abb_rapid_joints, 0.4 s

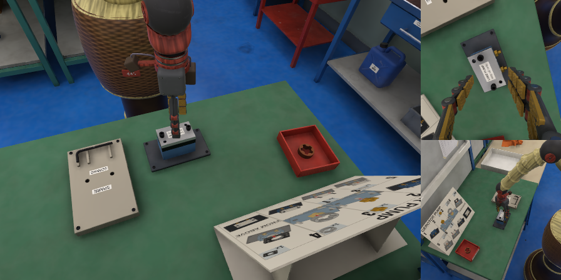R joints -17 17 28 104 0 30 -69, 517 155 122, 1 0 -100, -100 7 -1, 68. Torso joints 325. Base. Camera 953 166 619, -59 11 -80, 11 99 5
MoveAbsJ [-17.5,17.5,28.1,103.6,0.4,30.1,-68.6], vmax, fine, tool0;
g_MoveTo 68.1;
Set_torso [324.7];
Set_base [0.0,0.0,0.0];

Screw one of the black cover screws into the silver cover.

MoveAbsJ [-19.0,16.3,28.8,104.8,0.4,29.2,-32.9], vmax, fine, tool0;
g_MoveTo 26.2;
Set_base [-0.1,-0.1,0.0];
